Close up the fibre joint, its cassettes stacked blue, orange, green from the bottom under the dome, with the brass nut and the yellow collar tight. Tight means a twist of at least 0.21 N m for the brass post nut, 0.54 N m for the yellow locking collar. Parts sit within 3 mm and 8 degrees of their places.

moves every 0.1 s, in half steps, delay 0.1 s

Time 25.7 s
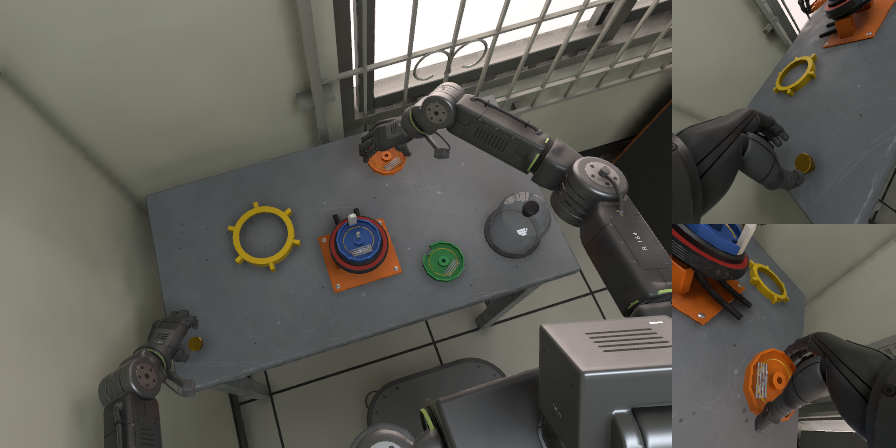C568 R509744383496600509400497491081t512490603i518584605m503584605r489578602l477577591e592701339 L412744285500600500490500400045t513489604i518432605m503432605r489432602l477430592e437681197

R472392388498524501500e533448516
R470398381498524501500
R468410374498524501500
R464422367498524499500
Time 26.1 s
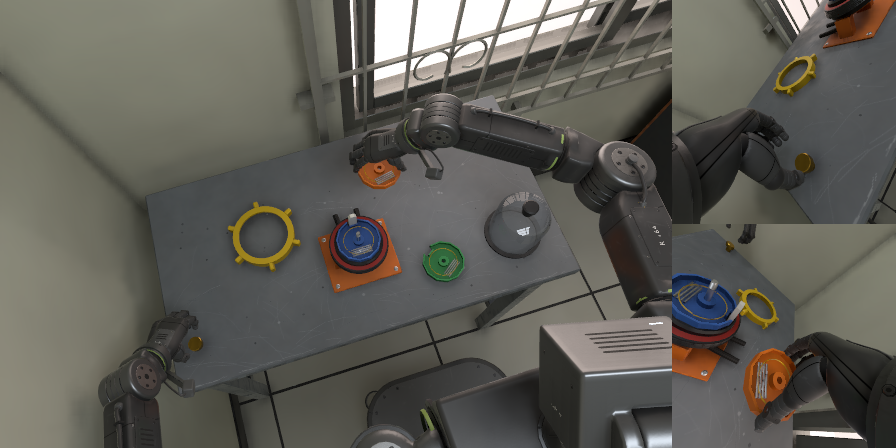C568 R503725363497600509400496506081t512490603i518584605m503584605r489578602l477577591e600691342 L412744285500600500490500400045t513489604i518432605m503432605r489432602l477430592e437681197

R461444360500524500500
R462468358500522500500
R466498372499518502500
R472520396498514501500
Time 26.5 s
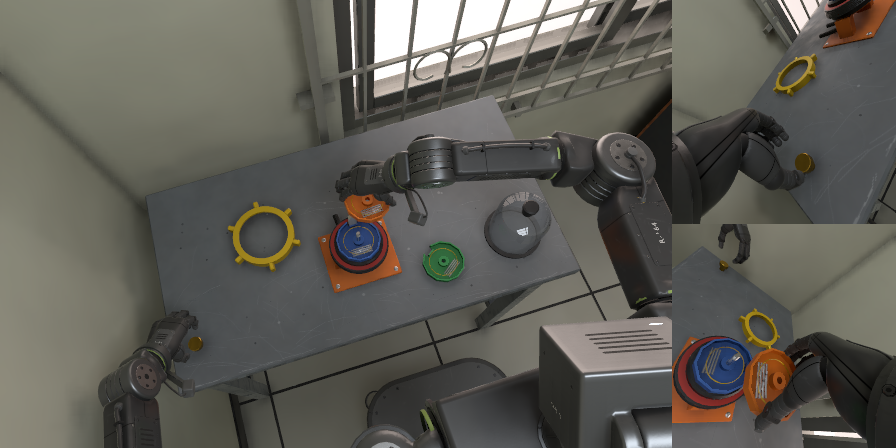C568 R498718344498599510402497517081t512490603i518584605m503584605r489578602l477577591e596687342 L412744285500600500490500400045t513489604i518432605m503432605r489432602l477430592e437681197

R484524433
hold
hold
hold
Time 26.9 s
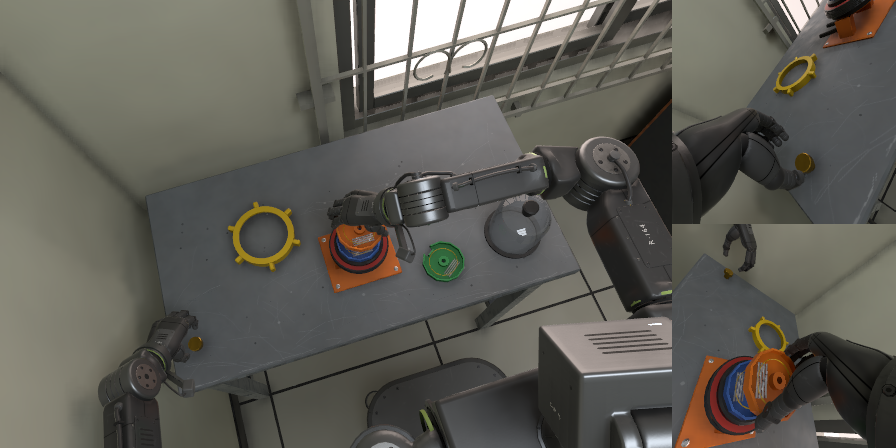C568 R495721333499600509403496522081t512490603i518584605m503584605r489578602l477577591e591689342 L412744285500600500490500400045t513489604i518432605m503432605r489432602l477430592e437681197

hold
hold
R501498498
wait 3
R501502498505502497500
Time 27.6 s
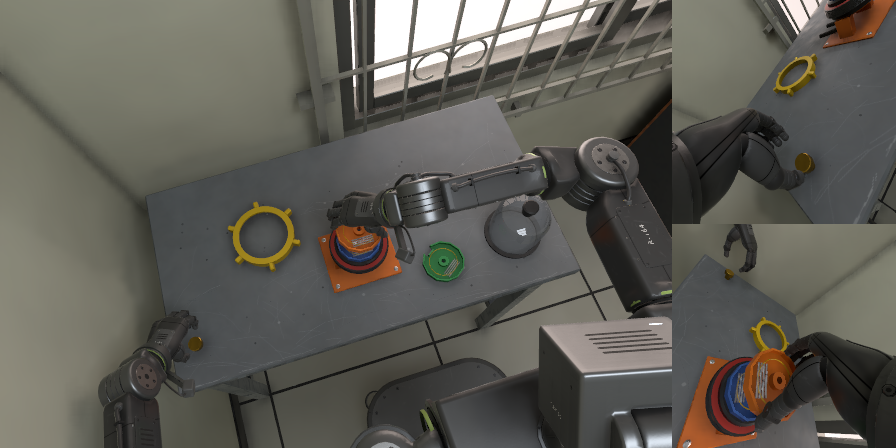C568 R494721333499600509403497522081t512490603i518584605m503584605r489578602l477577591e591689342 L412744285500600500490500400045t513489604i518432605m503432605r489432602l477430592e437681197

R498506499508502494500
R498510499509502492500e484490497
R500514500e486490498 Le499504502
R501516498503500497500e496500499
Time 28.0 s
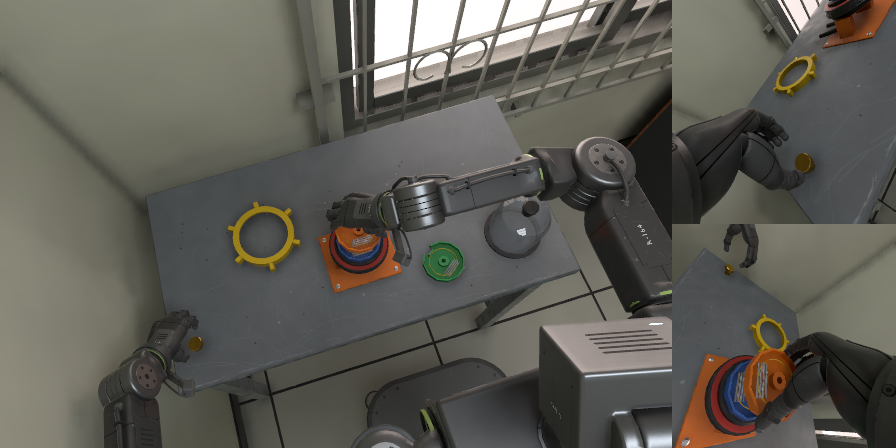C568 R494723333502599512403499523081t512490603i518584605m503584605r489578602l477577591e589687341 L412744285500600500490500400045t513489604i518432605m503432605r489432602l477430592e437681197

R502516499e496504499
hold
R502504499
hold
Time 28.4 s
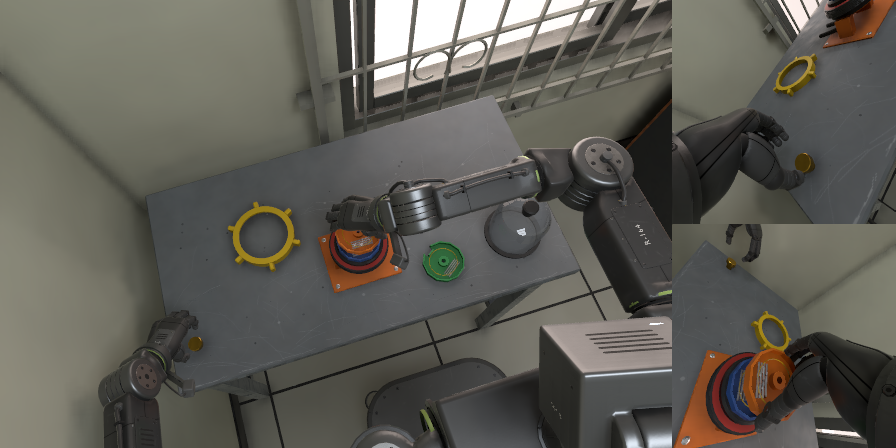C568 R494725333503599513403500523081t512490603i518584605m503584605r489578602l477577591e589688341 L412744285500600500490500400045t513489604i518432605m503432605r489432602l477430592e437681197

hold
R502512499t500525504i499486501m500492500r501497500
R504526499t500533503i499482501m500490500r501496500
R504534499t500533503
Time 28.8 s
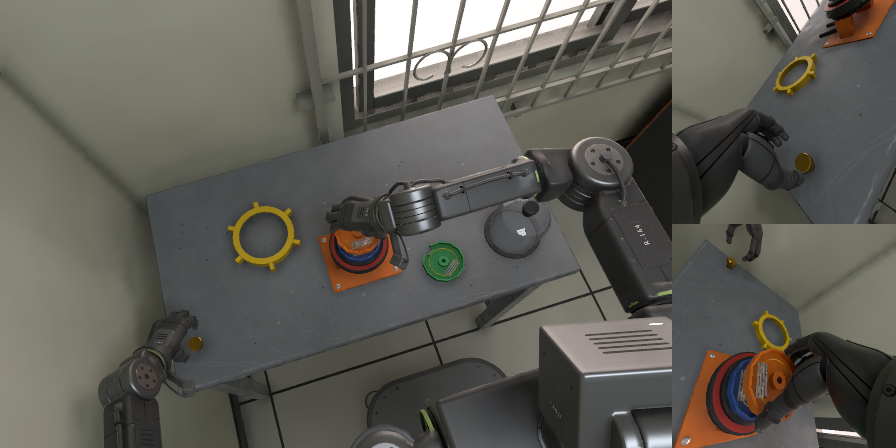C568 R494725333503599513403500523081t512490603i518584605m503584605r490578602l477577591e589688341 L412744285500600500490500400045t513489604i518432605m503432605r489432602l477430592e437681197

R505534497t500533503i499481502m500489500r500496501
R503530497
R502524499r500499500
R502516499
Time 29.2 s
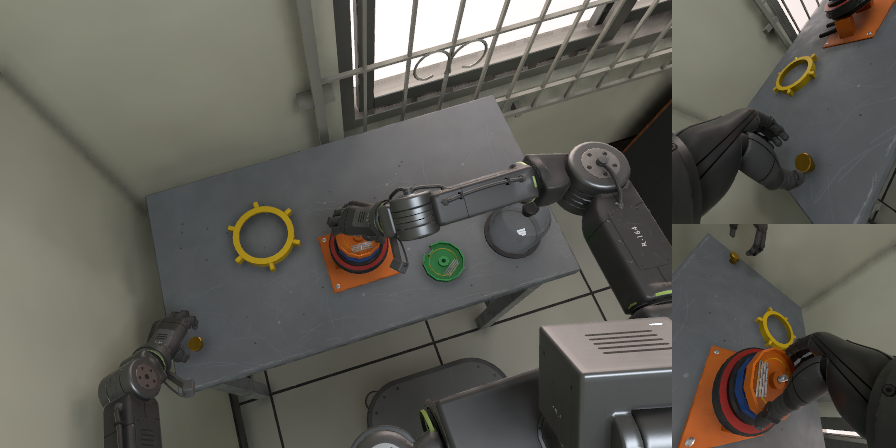C568 R494731333503599513403500523080t513492604i517584605m503584605r490575602l477577591e589691341 L412744285500600500490500400045t513489604i518432605m503432605r489432602l477430592e437681197

hold
Rr500501501
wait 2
R502502501t500516503i500490501m500494500
R502496501t501500500i500499500m500500501r500499499
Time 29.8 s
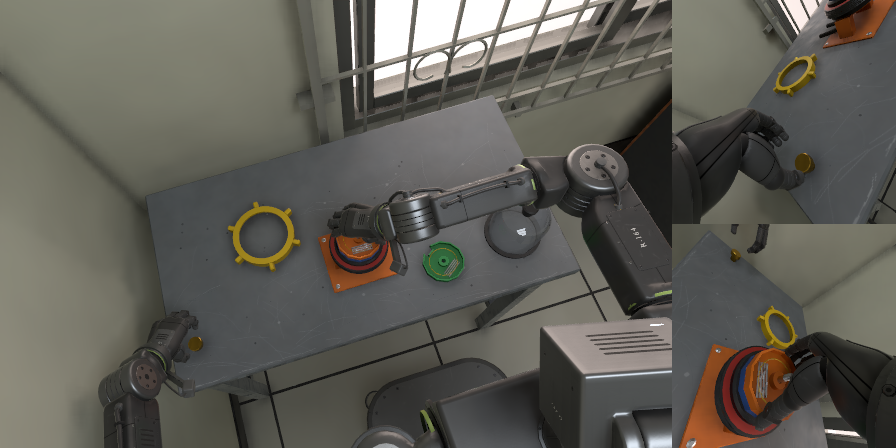C568 R494733333503599513403500523080t512491604i517584605m503584605r489577602l477577591e589692341 L412744285500600500490500400045t513489604i518432605m503432605r489432602l477430592e437681197

R502472499t500499500i500501500m500501500r500500499l500501500
R504444499t500499500i500502500m500502500r500501499l500502499
R516422496499496502500t499499500i500502501m500502500r500503500l500502499e512452508
R533418495499492502500i500503500m500503500r500504500l500503499e530432511
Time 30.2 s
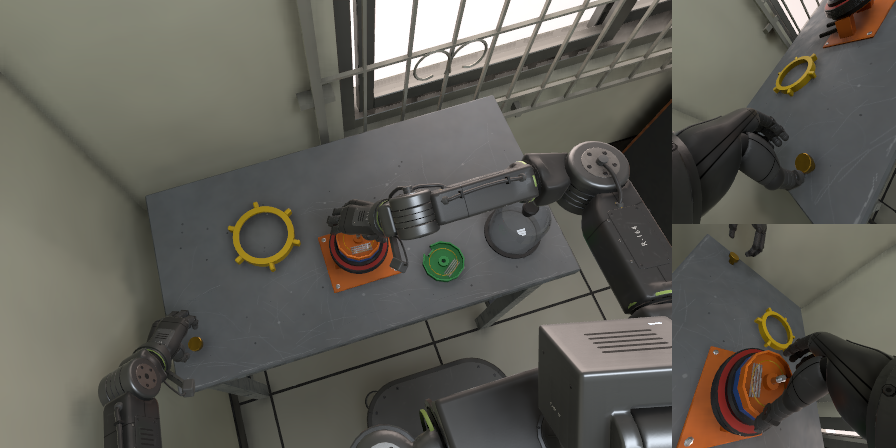C568 R494726333503599513403500523081t512490603i517586605m503586605r489577601l477578591e589689341 L412744285500600500490500400045t513489604i518432605m503432605r489432602l477430592e437681197

R573428492498482501500t500493497i500508497m500508498r500511501l500509496e571438514
R612444488498472501500t500492496i500509495m500510496r500517497l500516491e613460514
R644474485498460501500t500494497i500507496m500508496r500515497l500512493e648488505
R656504485496454501500i500506496r500510496
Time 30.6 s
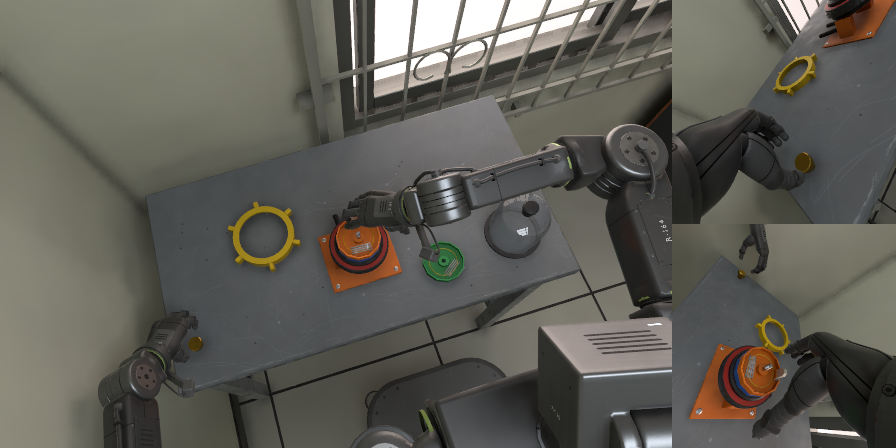C568 R509717332500599513400498509081t512482600i517593603m503596602r489593600l477591584e605681343 L412744285500600500490500400045t513489604i518432605m503432605r489432602l477430592e437681197

R653544484496450501500l500504497
R637578486494450500500t501500500
R614610487494450500500
R590630491494454500500
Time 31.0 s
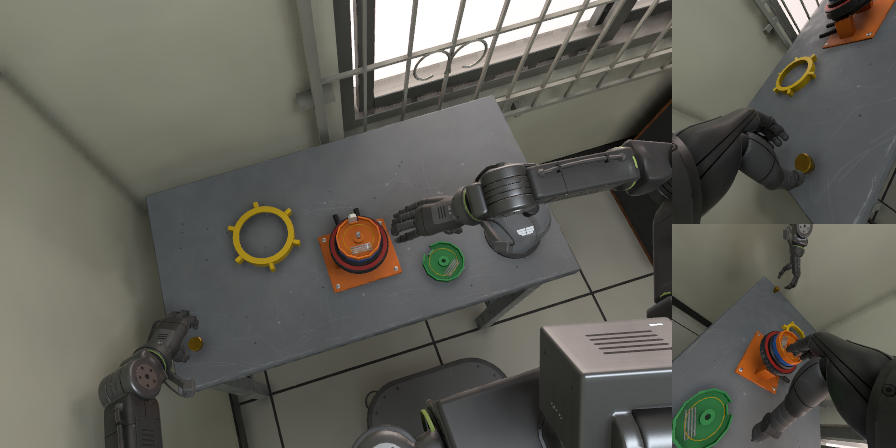C568 R531726329495599510402497482081t513482600i517594602m503597601r489597598l477594581e629689339 L413744285500600500490500400045t513489604i518432605m503432605r489432602l477430592e437682197

R562632493496462501500
R539616495498472501500
R522578496498482499500
R511540497
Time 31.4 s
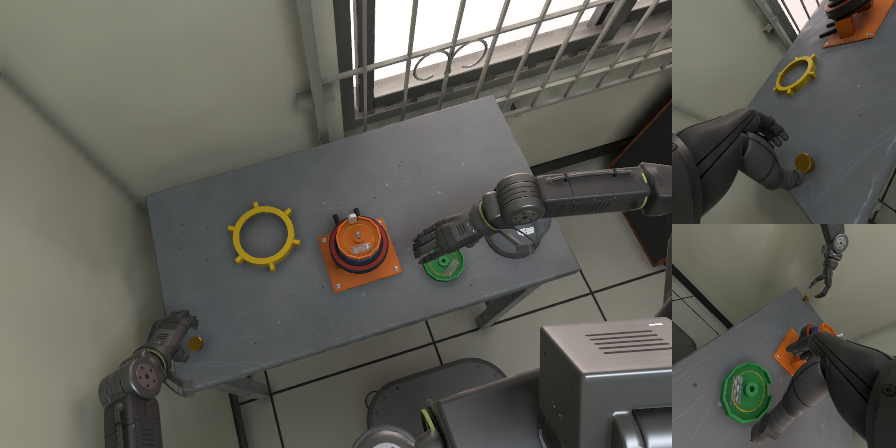C568 R539745329493600507407496464081t513482600i517594602m503597601r489597598l477595581e636698334 L412744285500600500490500400045t513489604i518432605m503432605r489432602l477430592e437682197

Re500498500
hold
R502500499
hold
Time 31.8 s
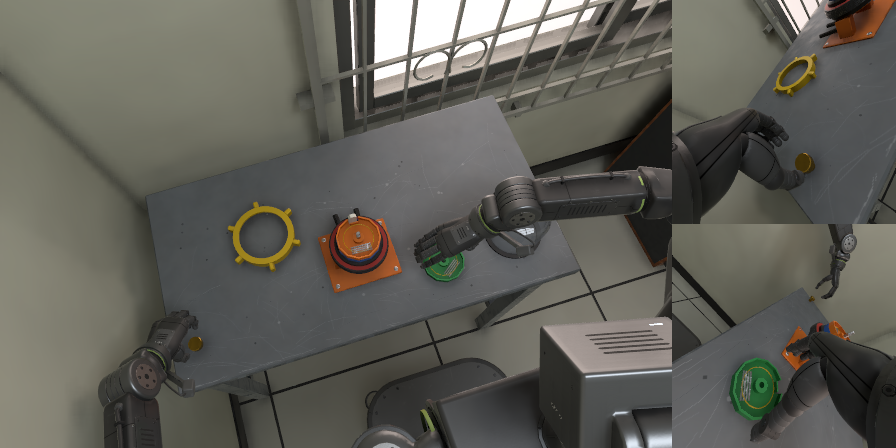C568 R539747328494600507407497463081t513482600i517594602m503597601r489597598l477595581e636698334 L412744285500600500490500400045t513489604i518432605m503432605r489432602l477430592e437681197

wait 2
R502518499
R502536499t499503501i500499500m500497502r500497502l500498502
R502548499500498500500
R502546501
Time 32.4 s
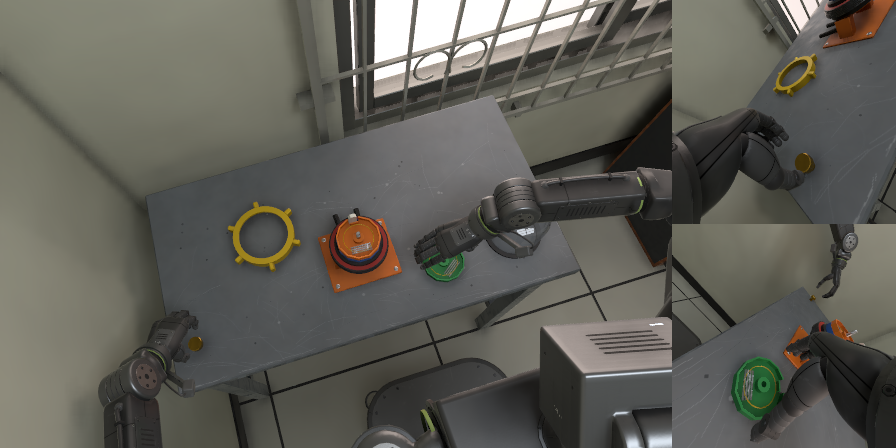C568 R539751328494600507407497463081t513483600i517593603m503596602r489596599l477594582e636700334 L412744285500600500490500400045t513489604i518432605m503432605r489432602l477430592e437681197

R501540498
R502532499t500502501i501496501m500497501r500498501l500494504
R502522499502500501500t500508503i501495501m500492502r500492502l500493505
R502512499t500511504i500495501m500489502r500489502
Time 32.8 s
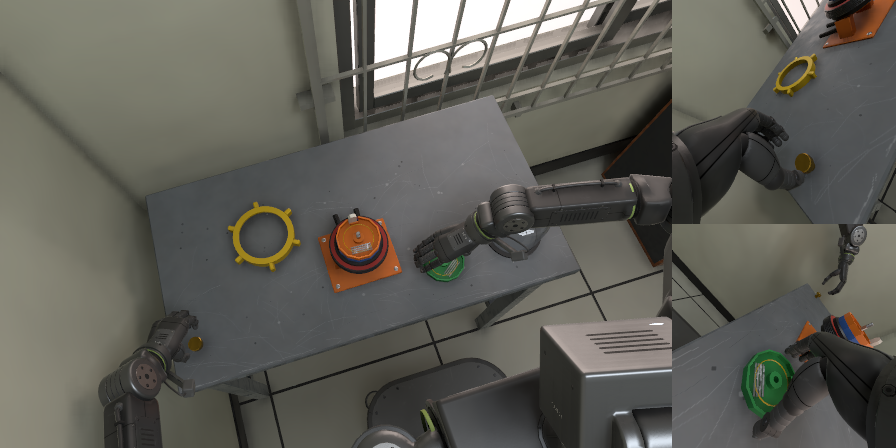C568 R539757329494600507408497462081t512486601i517587605m503593604r489594600l477590584e636703333 L412744285500600500490500400045t513489604i518432605m503432605r489432602l477430592e437681197

Rt500501500i500501500m500501500r500492502l500496503
Rt501504501i500499500m500503499
Rt501510502i500496501m500503499
Rt501511502i500494501m500499500
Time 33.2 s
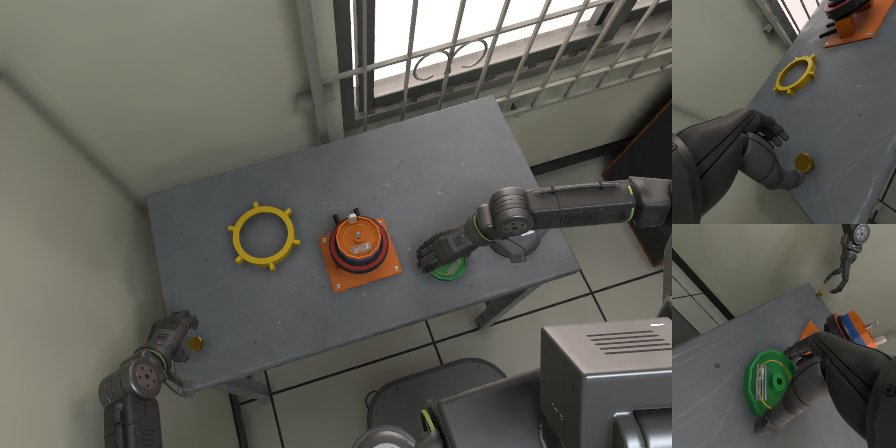C568 R539758328494600507408497462081t512489602i517585606m503590604r489584602l477584588e636703333 L412744285500600500490500400045t513489604i518432605m503432605r489432602l477430592e437681197

Ri500493502m500498501r500499500l500499500
Rt500510503i500490502m500497502r500497500l500498501
R502498499i500488502
R502490499
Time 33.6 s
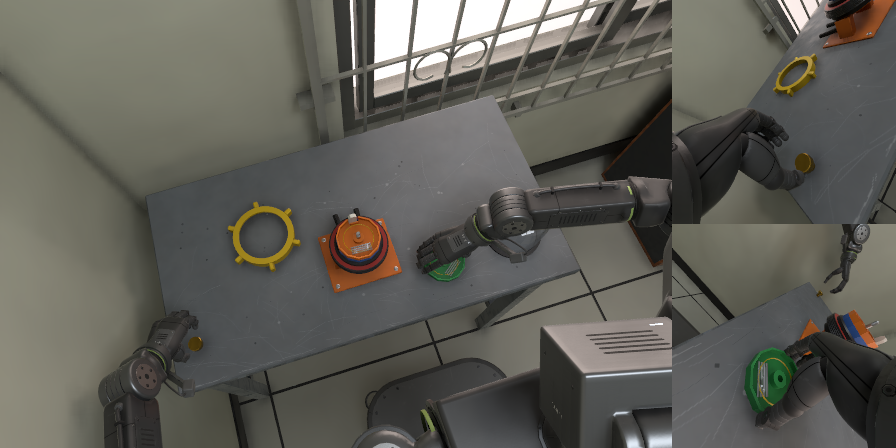C568 R539758328494600507408497462081t512492603i518585605m503587605r489583602l477583588e636703333 L412744285500600500490500400045t513489604i518432605m503432605r489432602l477430592e437681197

R500464500500504500500
R498432499499510502500t501512503i499491501m500499500
R487394501499520502500t501515504i499488501m500495500r500496500l500497502
R473368500500530500500e483442522
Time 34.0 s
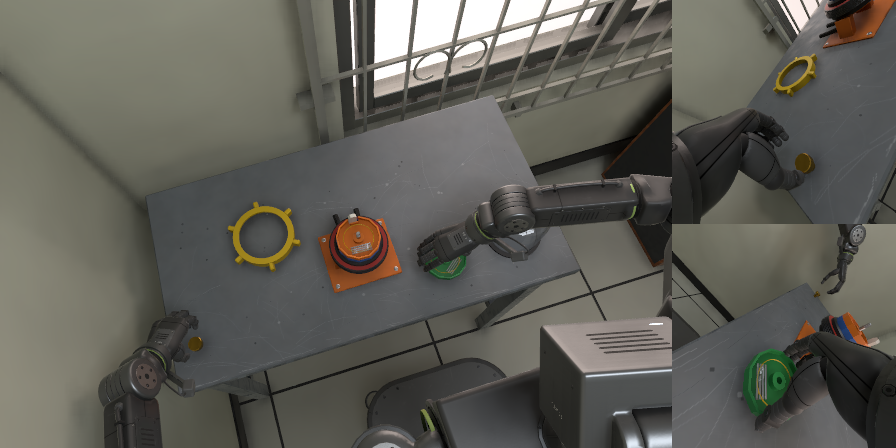C568 R539752329494600507406497465081t512490603i518584605m503586606r489581602l477582589e636700334 L412744285500600500490500400045t513489604i518432605m503432605r489432602l477430592e437681197

R449358502500538500500e453434532
R426362506500544500500
R398380508500548500500
R376402510499550502500
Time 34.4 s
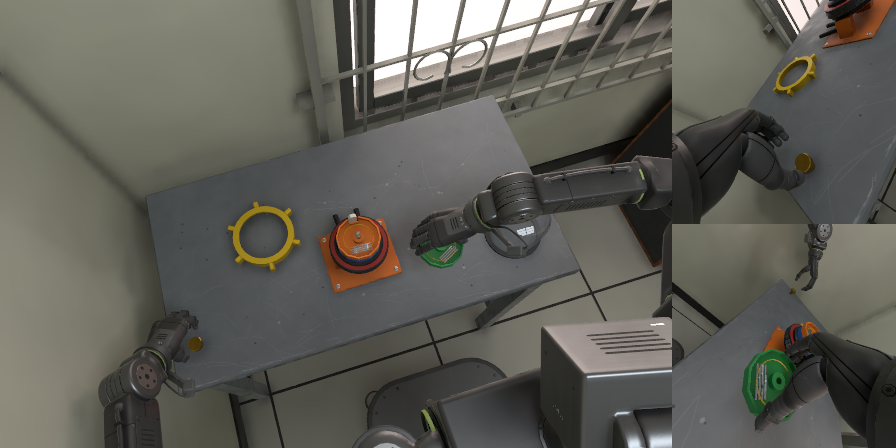C568 R530730330496600508401497485081t512490603i518583605m503584606r489578602l477578591e626690339 L412744285500600500490500400045t513489604i518432605m503432605r489432602l477430592e437681197

R359432511499550502500
R351460511499546502500
R359490511501538502500
R381510509501530502500e376498491
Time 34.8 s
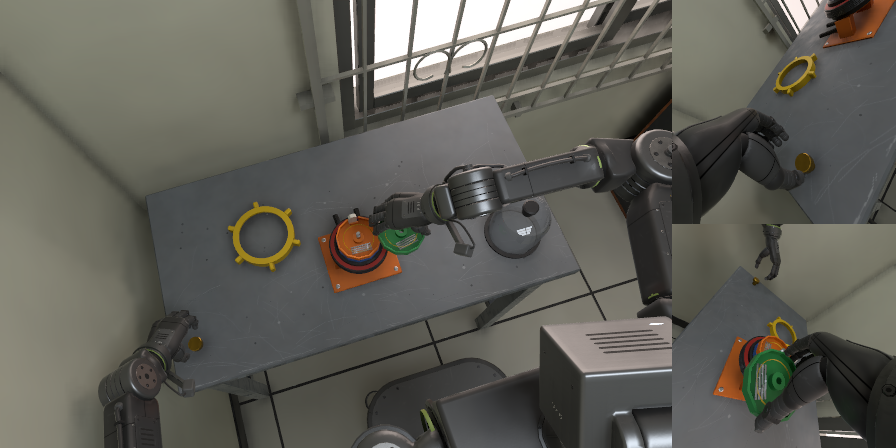C568 R511720332498600508400497509081t512490603i518583605m503584606r489578602l477578591e608686343 L412744285500600500490500400045t513489604i518432605m503432605r489432602l477430592e437681197

R424514505e419500491 Le501502502
R462510502
hold
hold
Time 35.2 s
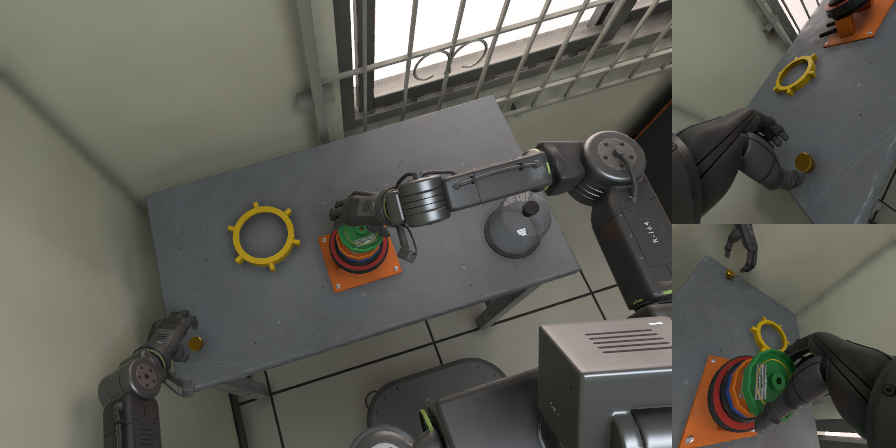C568 R495721333499600509403497522081t512490603i518583605m503584606r489578602l477578591e591685342 L412745285500600500490500400045t513489604i518432605m503432605r489432602l477430592e437681197

hold
R502500499502500501500t500514503i499488501m500498500
hold
hold
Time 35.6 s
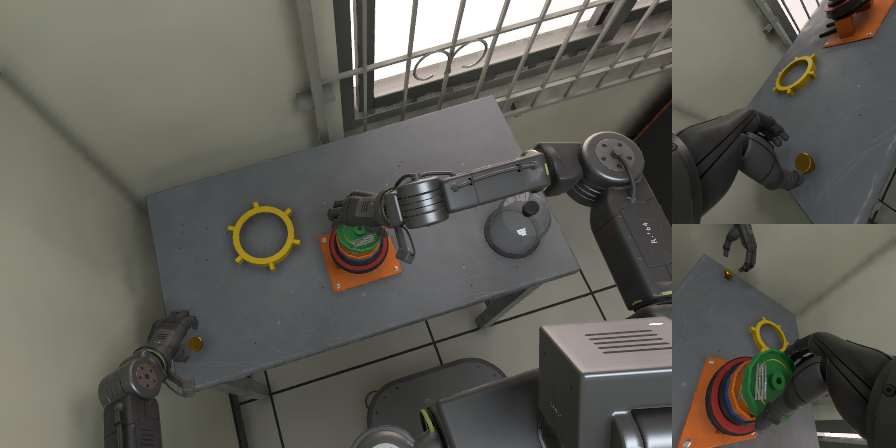C568 R495721333498600509403496522081t512490603i518582605m503584606r489578602l477578591e591685342 L412744285500600500490500400045t513489604i518432605m503432605r489432602l477430592e437681197

hold
R500500500499504496500 L502514499
R498504499501506490500 L502530499t500497500i500503500m500503500r500503500l500501500
R496508499499506489500 L501542498t500496500i500502500m500501500l500503500
R498514499501504490500 L501542498t500491499i500504500m500502499r500503500
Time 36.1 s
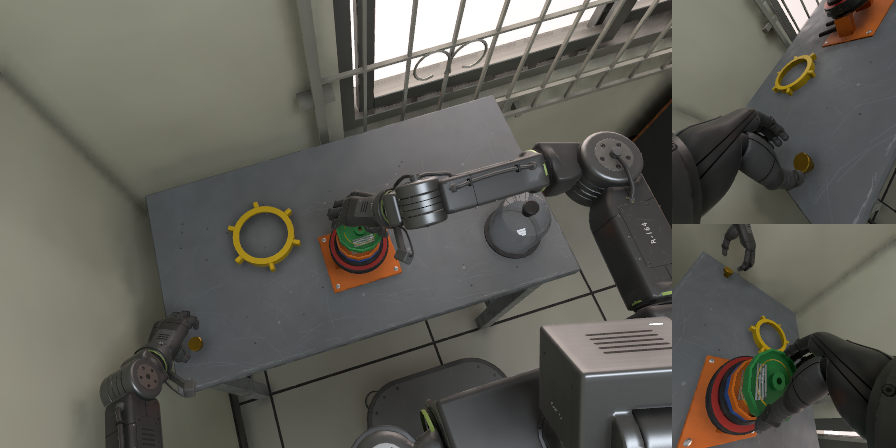C568 R494722333502600510403499524081t512490603i518582605m503584606r489578602l477578591e589684341 L412747285500600500490500400042t513488604i518433605m503433605r489433602l477431592e437681198

R500516500 L502536499t500499500i500501500m500501500
R502516499501502498500 L504528499t500495500i500503500m500503500r500506500l500506500
L502518499t500500501i500501500m500502500r500502500l500500499
R502506499 L502510499t500494500i500507500m500507500r500507500l500505500
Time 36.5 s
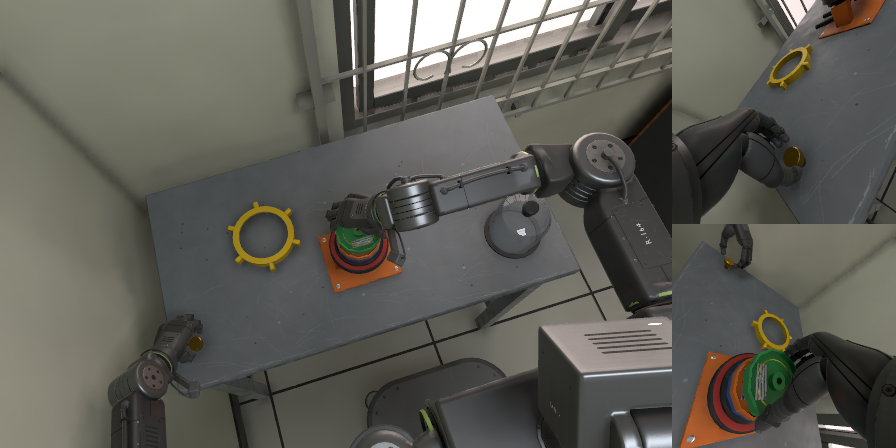C568 R494724333505599509403502526081t512490603i518582605m503584606r489578602l477578591e588685341 L412753285500600500490500400035t513483604i518436605m503435605r489437602l477435592e436682199

R502502499 Lt500496500i500511500m500511500r500505500l500508500
Lt500495500r500505500l500505500
Lt500496500i500504500m500505500r500506500l500504500
Lt500497499i500500499m500499499r500506500l500505500
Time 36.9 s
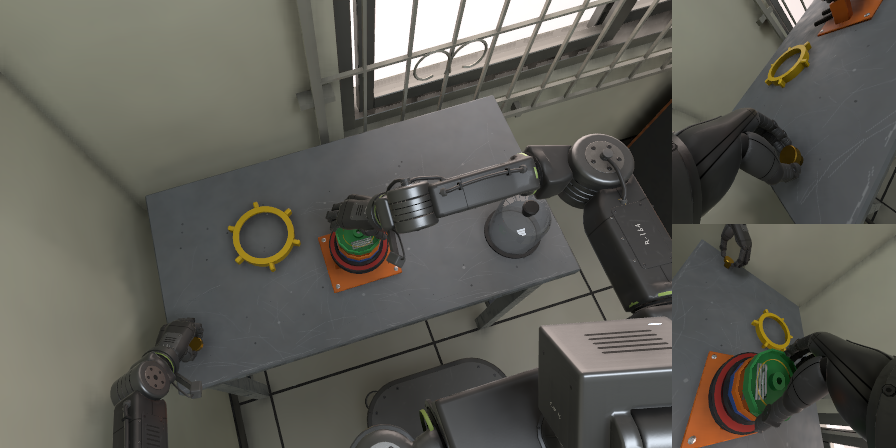C568 R494725333505599509403502526081t512490603i518583605m503584606r489578602l477578591e588685341 L412754285500600500490500400023t513480605i518445605m503444606r489443602l477442592e436682200

Lt501491498i500502499m500500499
Lt501486496i500505498m500502498
Li500507499m500504499
Li499508498m500505499r500501500l500501500
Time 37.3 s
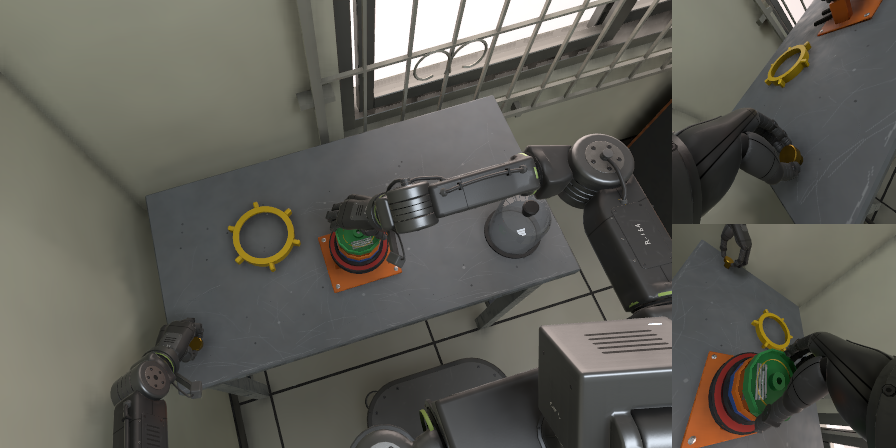C568 R494725333505599509403502526081t512490603i517583605m503584606r489578602l477578591e588685341 L412754285500600500490500400022t513478604i518443605m503443605r489448602l477446592e436682200

R502504499t501521504i500483501m500495500r500498500
R504516499t501529504i499479501m500493500r500497500
R504524499t501530504
R504526499i499479501r500496500
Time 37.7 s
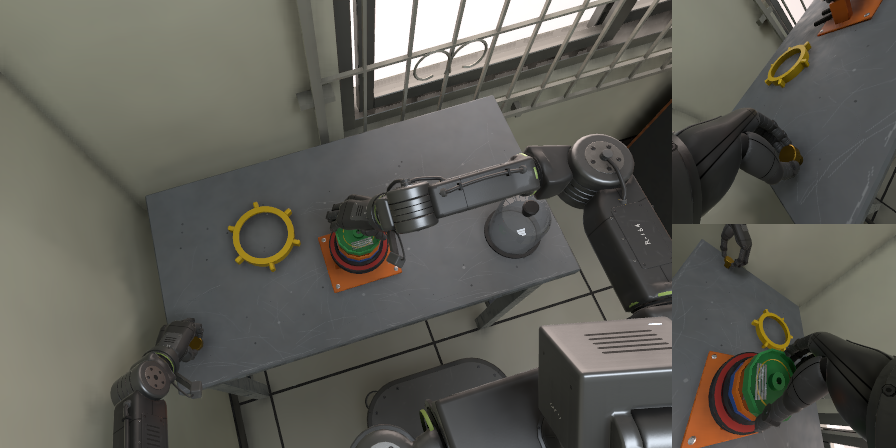C568 R494726333505599509403502526080t512491604i518582605m503584605r489578602l477578591e588687341 L412754285500600500490500400021t513477604i517444605m503443605r489449602l477447592e436682200

R502520499m501493501
R502512499t500528504
Rr500499500
hold
